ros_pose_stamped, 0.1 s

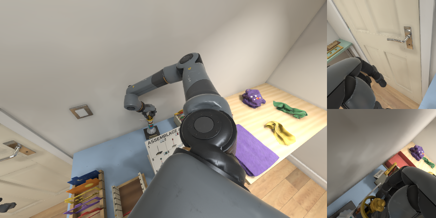R 473 -432 224, -1 0 -100, -28 -96 1, 20, tips 16 28 123, 25 68 125, 6 62 125, -13 41 58. L 547 209 331, 11 -26 -96, -85 -52 4, 26, tips 17 -17 123, 26 -75 125, 6 -43 75, -13 -40 66. Base. Head -55 45. Camera 97 -67 801, 41 -58 -70, -82 -57 0
right_pose: {position: {x: 0.4731, y: -0.4323, z: 0.2237}, orientation: {x: 0.990, y: -0.142, z: -0.005, w: 0.002}}
right_gripper: {position: 0.0203}
right_thumb: {thumb_x: 0.0161, thumb_y: 0.0284, thumb_z: 0.1234}
right_index: {index_x: 0.0254, index_y: 0.0680, index_z: 0.1247}
right_middle: {middle_x: 0.0056, middle_y: 0.0625, middle_z: 0.1247}
right_ring: {ring_x: -0.0134, ring_y: 0.0411, ring_z: 0.0579}
left_pose: {position: {x: 0.5469, y: 0.2089, z: 0.3311}, orientation: {x: 0.864, y: -0.483, z: 0.113, w: 0.087}}
left_gripper: {position: 0.0256}
left_thumb: {thumb_x: 0.0166, thumb_y: -0.0172, thumb_z: 0.1235}
left_index: {index_x: 0.0261, index_y: -0.0752, index_z: 0.1250}
left_middle: {middle_x: 0.0056, middle_y: -0.0434, middle_z: 0.0746}
left_ring: {ring_x: -0.0131, ring_y: -0.0403, ring_z: 0.0664}
base: {forward: 0.0000, left: 0.0000, turn_left: 0.000}
head: {pan: -0.961, tilt: 0.779}

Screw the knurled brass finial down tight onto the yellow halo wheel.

right_pose: {position: {x: 0.4732, y: -0.4324, z: 0.2245}, orientation: {x: 0.996, y: -0.090, z: -0.007, w: 0.003}}
right_gripper: {position: 0.0226}
right_thumb: {thumb_x: 0.0162, thumb_y: 0.0270, thumb_z: 0.1234}
right_index: {index_x: 0.0254, index_y: 0.0695, index_z: 0.1247}
right_middle: {middle_x: 0.0056, middle_y: 0.0637, middle_z: 0.1244}
left_pose: {position: {x: 0.5469, y: 0.2091, z: 0.3311}, orientation: {x: 0.864, y: -0.483, z: 0.114, w: 0.086}}
left_thumb: {thumb_x: 0.0165, thumb_y: -0.0173, thumb_z: 0.1235}
left_index: {index_x: 0.0262, index_y: -0.0752, index_z: 0.1250}
left_middle: {middle_x: 0.0056, middle_y: -0.0443, middle_z: 0.0739}
left_ring: {ring_x: -0.0133, ring_y: -0.0406, ring_z: 0.0661}
base: {forward: 0.0002, left: 0.0000, turn_left: 0.000}
